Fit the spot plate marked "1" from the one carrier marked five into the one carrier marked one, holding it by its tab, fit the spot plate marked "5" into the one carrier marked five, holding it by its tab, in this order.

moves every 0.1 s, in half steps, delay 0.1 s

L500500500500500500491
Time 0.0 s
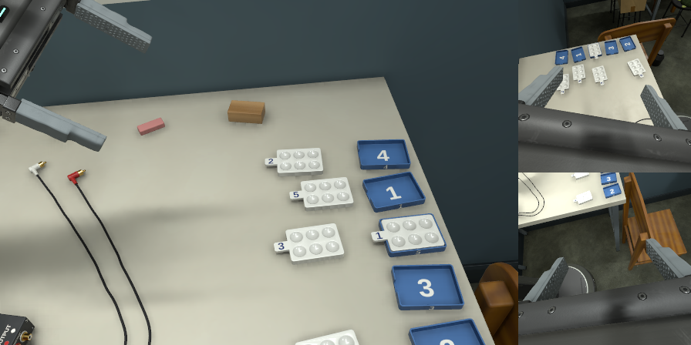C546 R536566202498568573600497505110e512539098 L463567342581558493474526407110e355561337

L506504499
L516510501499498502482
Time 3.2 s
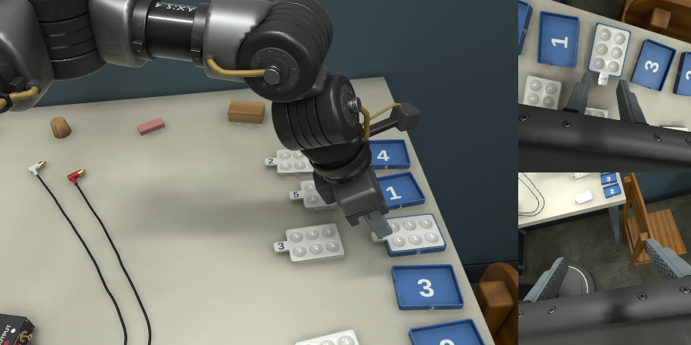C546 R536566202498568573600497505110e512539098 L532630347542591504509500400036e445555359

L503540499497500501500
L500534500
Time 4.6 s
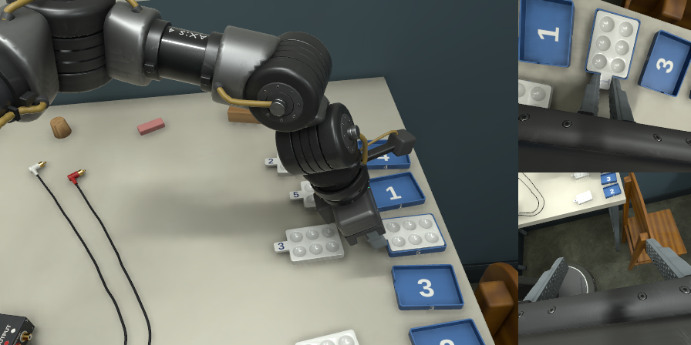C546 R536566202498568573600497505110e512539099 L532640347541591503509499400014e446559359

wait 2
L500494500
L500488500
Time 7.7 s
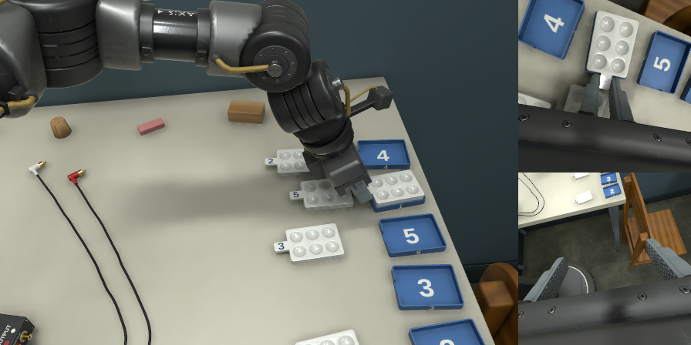C546 R536566202498568573600497505110e512539099 L530638367541591506517499401014e443558360

hold
L498504499
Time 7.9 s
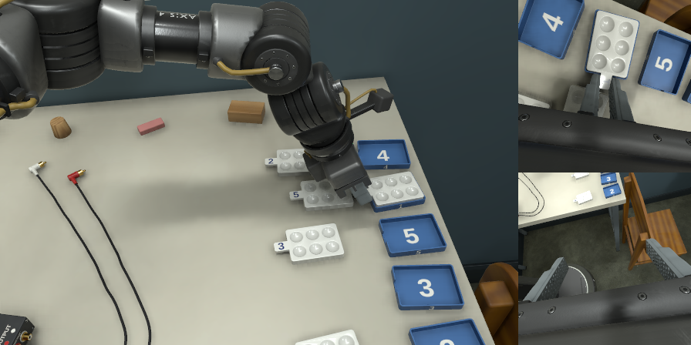C546 R536566202498568573600497505110e512539099 L530639367541591506517499401014e443558360

hold
hold
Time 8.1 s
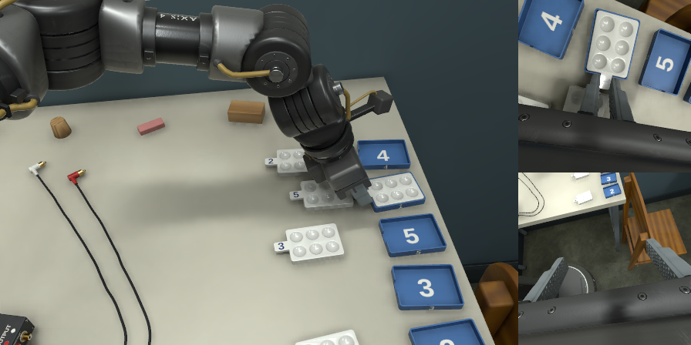C546 R536566202498568573600497505110e512539099 L530640367541591506517499401014e443559360

L500500500500500500522
hold
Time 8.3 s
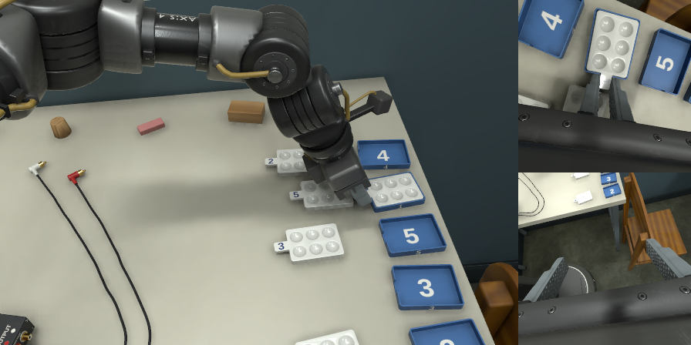C546 R536566202498568573600497505110e512539099 L530640367541591506517499401014e443559360

hold
hold
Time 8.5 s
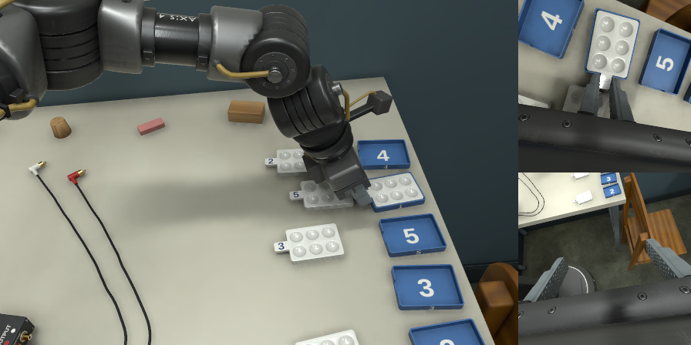C546 R536566202498568573600497505110e512539099 L530640367541591506517499401014e443559360

hold
hold
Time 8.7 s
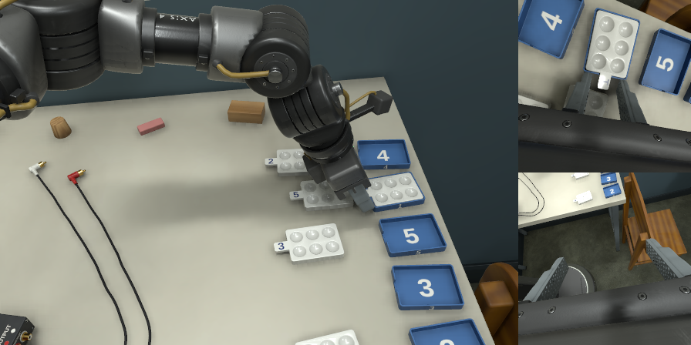C546 R536566202498568573600497505110e512539099 L530640367541591506517499401036e443559360

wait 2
L500488500
L499474502
L494454501
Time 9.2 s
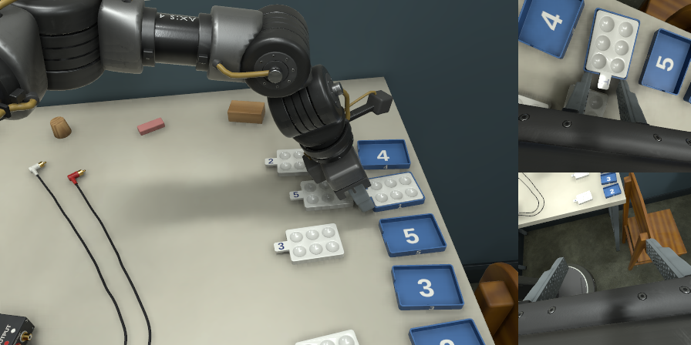C546 R536566202498568573600497505110e512539099 L530639367541591506517499401036e443558360

L487440499499504502500
L461442502501506503500
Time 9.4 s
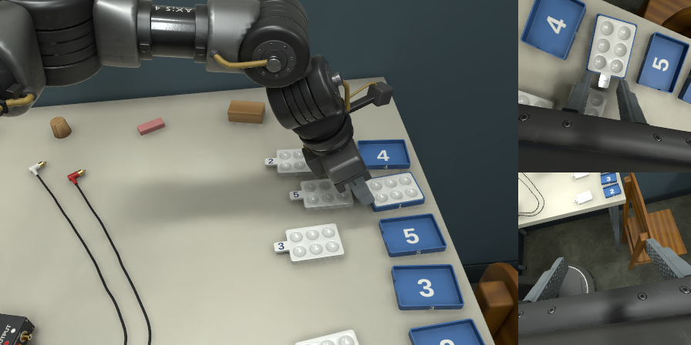C546 R536566202498568573600497505110e512539099 L530635367541591506517499401036e442557360

L433454505502508501500
L413478507500510500500
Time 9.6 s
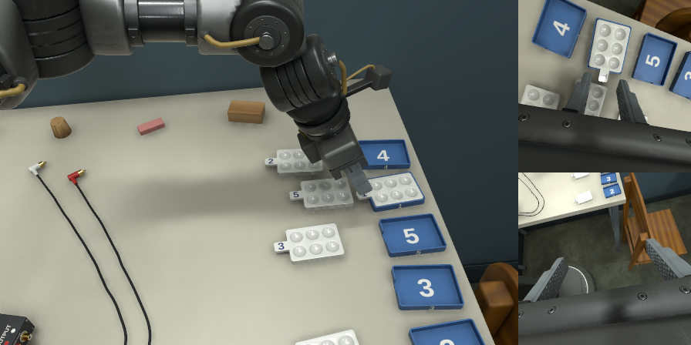C546 R536566202498568573600497505110e512539098 L527629367541591506515499401036e438555361

L411498506500510500500
L421510505499508502500
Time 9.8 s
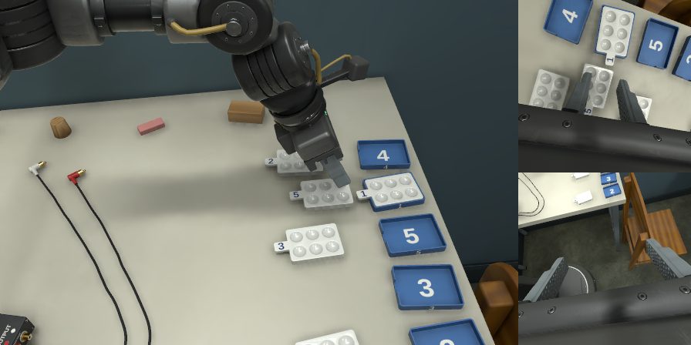C546 R536566202498568573600497505110e512539099 L518626368541591505512500401036e430553362

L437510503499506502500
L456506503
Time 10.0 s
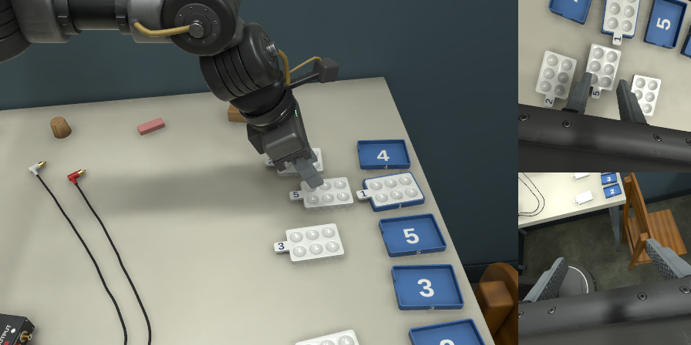C546 R536566202498568573600497505110e512539099 L510627368541591504509500400036e422552363

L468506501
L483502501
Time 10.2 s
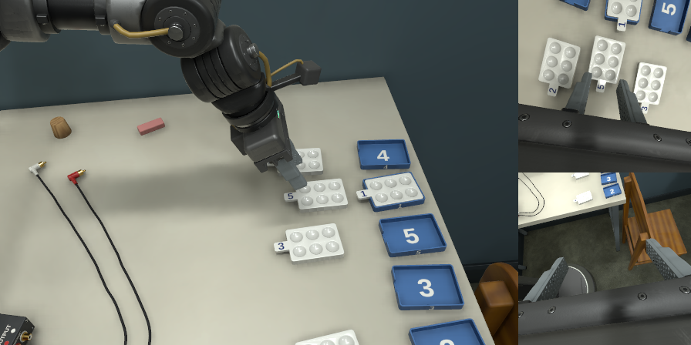C546 R536566202498568573600497505110e512539098 L505628369541591503507500400036e417551363

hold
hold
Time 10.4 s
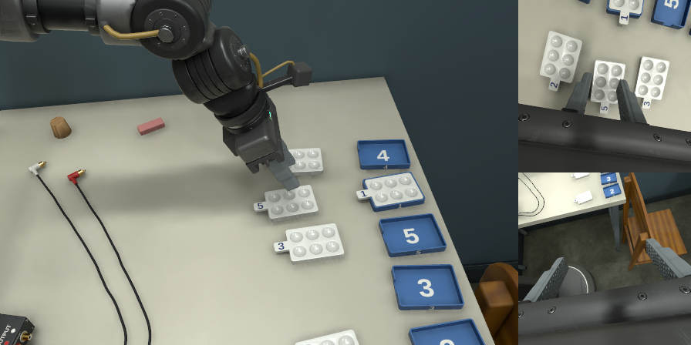C546 R536566202498568573600497505110e512539098 L503628369541591503507500400036e415550363

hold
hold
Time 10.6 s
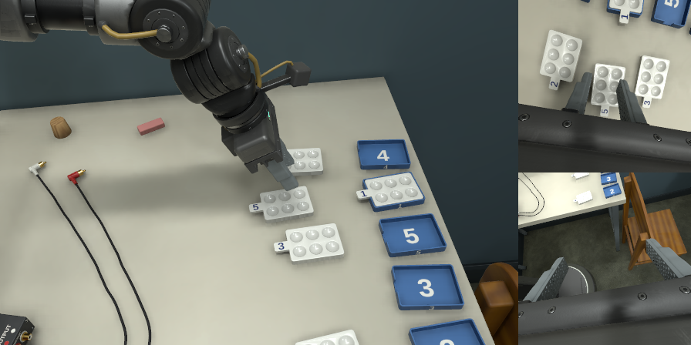C546 R536566202498568573600497505110e512539098 L503628369541591503507500400036e415550363

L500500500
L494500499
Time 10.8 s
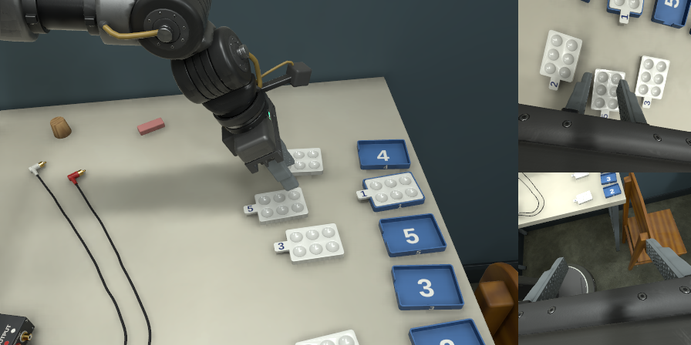C546 R536566202498568573600497505110e512539099 L503628369541591503507500400036e415550363

L483500494
L465498488499496502500
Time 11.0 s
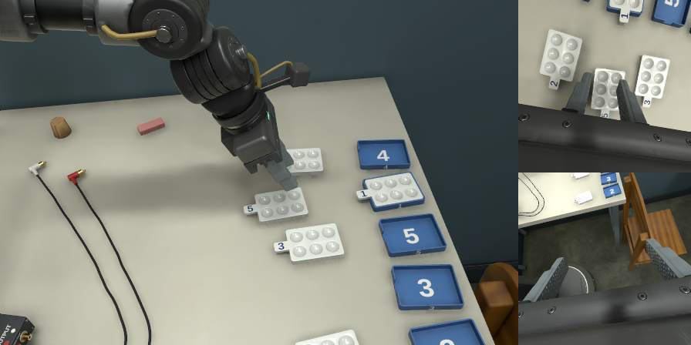C546 R536566202498568573600497505110e512539099 L502628369541591503507500400036e415550363

L448498482499492502500e454496497
L437504477501490503500e444496495
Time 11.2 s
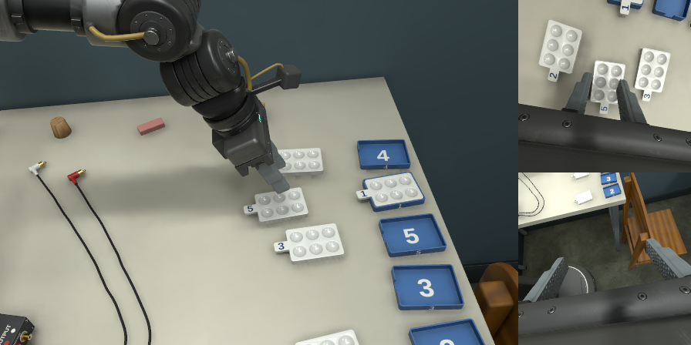C546 R536566202498568573600497505110e512539099 L498628367540592503509500400036e412549363

L437514477501492503500e448496493
L451526481499494502500
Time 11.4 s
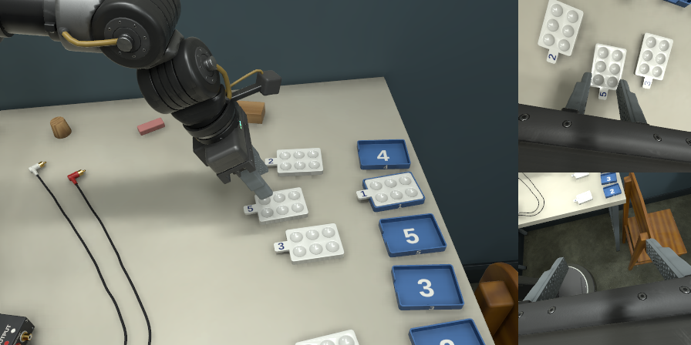C546 R536566202498568573600497505110e512539099 L491629365539592505513500401036e406549362

L471540489499496502500
L489544495
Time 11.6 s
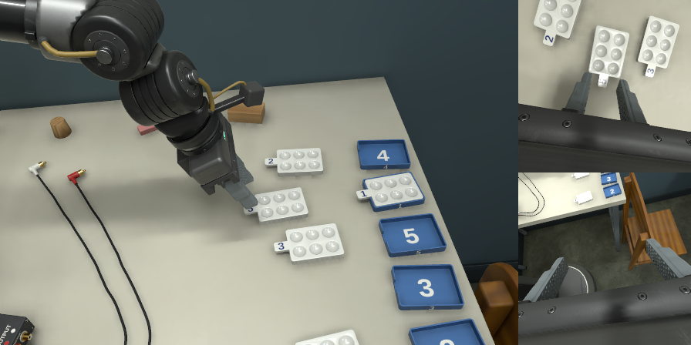C546 R536566202498568573600497505110e512539099 L487632363539592506515500401036e402549361

L497542498
L498532499
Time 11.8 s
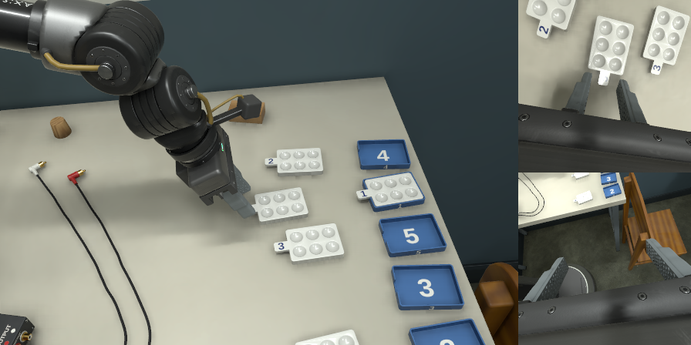C546 R536566202498568573600497505110e512539098 L486636363538592506515500401036e402549361

L497522501
L500512500
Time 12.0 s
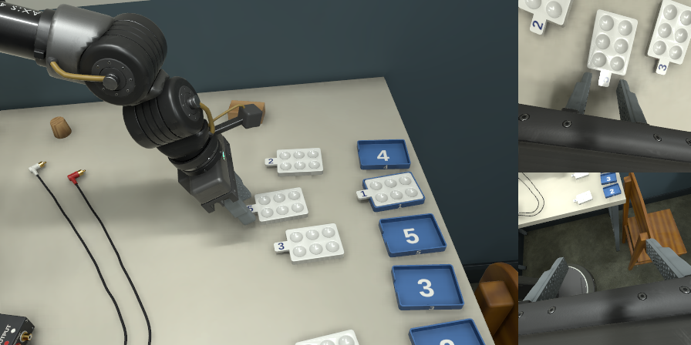C546 R536566202498568573600497505110e512539098 L486640363538592506515500401036e403549362

L500506500
hold
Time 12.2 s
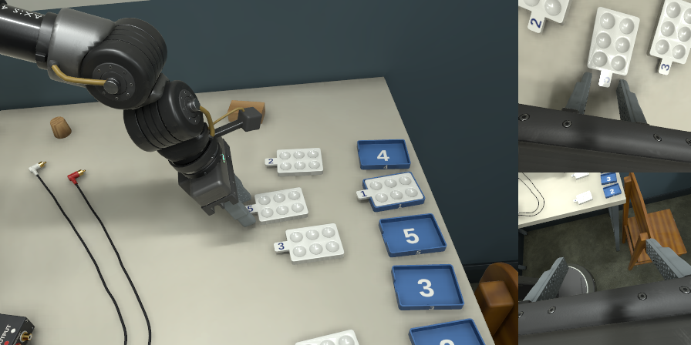C546 R536566202498568573600497505110e512539099 L486641363538592506515500401036e404549362

hold
L500500500500500500464
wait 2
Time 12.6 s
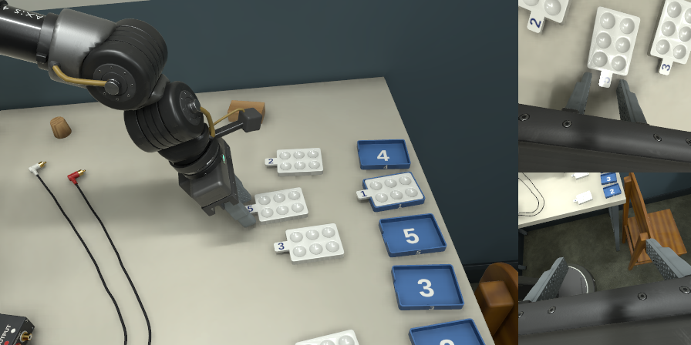C546 R536566202498568573600497505110e512539099 L486641363538592506515500401036e404549362

hold
hold
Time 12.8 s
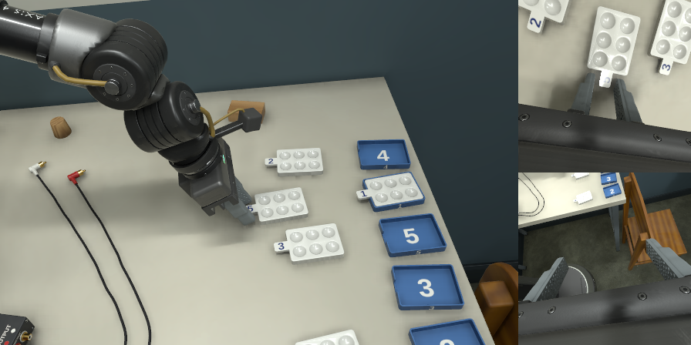C546 R536566202498568573600497505110e512539099 L486641363538592506515500401021e404549362

hold
hold
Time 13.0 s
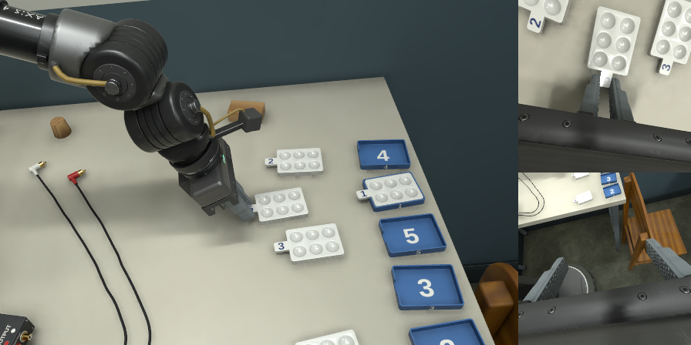C546 R536566202498568573600497505110e512539099 L486641363538592506515500401014e404549362

hold
L500494500
L500488500
L500478500
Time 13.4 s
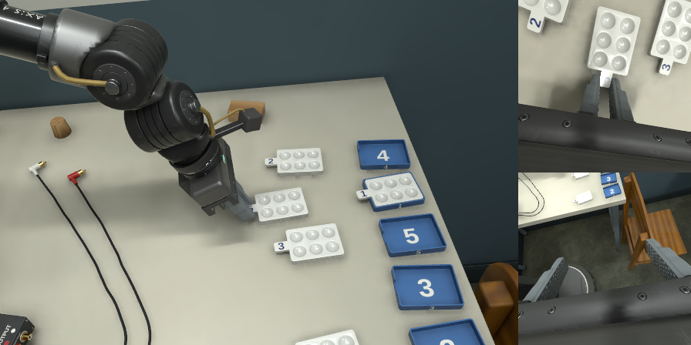C546 R536566202498568573600497505110e512539099 L486641363538592506515500401014e404549362

L501468498
L516456493
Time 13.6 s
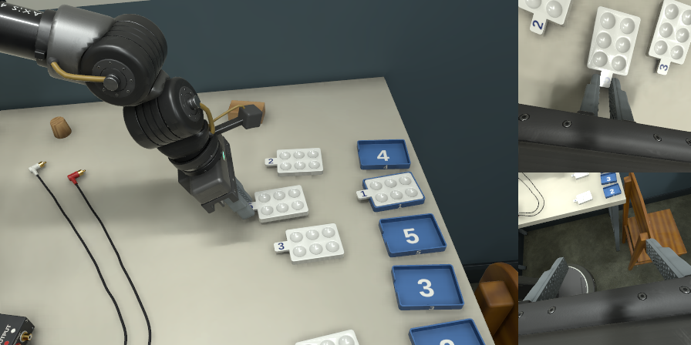C546 R536566202498568573600497505110e512539099 L486639363538592506515500401014e403549361

L534448488
L560452479500502500500
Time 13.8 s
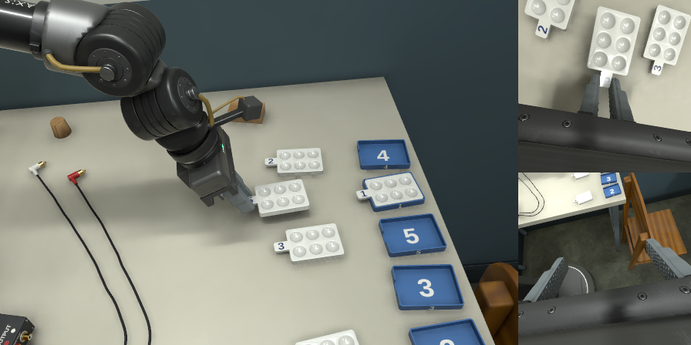C546 R536566202498568573600497505110e512539099 L487634363538592506515500401014e403548361

L585462470500504500500
L602480465500506500500
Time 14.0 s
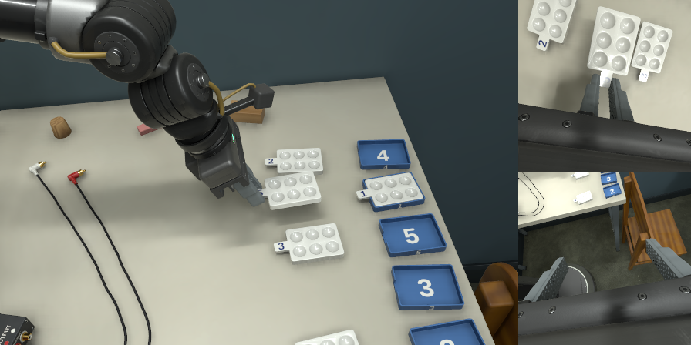C546 R536566202498568573600497505110e512539099 L492629361538592505515500401014e407549362

L609492462
L606498463500504500500
